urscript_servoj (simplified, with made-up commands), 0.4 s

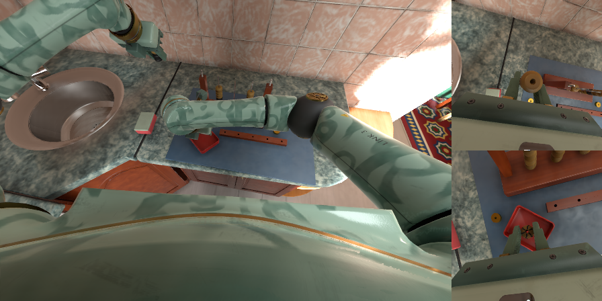R joints 70 -10 -95 83 79 -113 -41, 413 117 86, 43 -5 -90, -12 -99 0, 25. L joints 77 51 -66 106 88 -96 -107, 565 252 263, 54 -6 -84, -12 -99 -1, 26. Torso joints 423. Base. Camera 102 5 559, 44 3 -90, 7 -100 0
right: servoj([1.2235, -0.1688, -1.6498, 1.4541, 1.3798, -1.9673, -0.7198])
right: rq_move(197)
left: servoj([1.3484, 0.8884, -1.1504, 1.8447, 1.5430, -1.6693, -1.8626])
left: rq_move(195)
set_torso([0.423])
set_base([0.000, 0.000, 0.0000])

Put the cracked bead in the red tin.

right: servoj([1.1721, -0.1872, -1.6826, 1.3715, 1.2887, -1.8748, -0.7819])
right: rq_move(210)
left: rq_move(209)
set_base([0.000, 0.000, -0.0004])
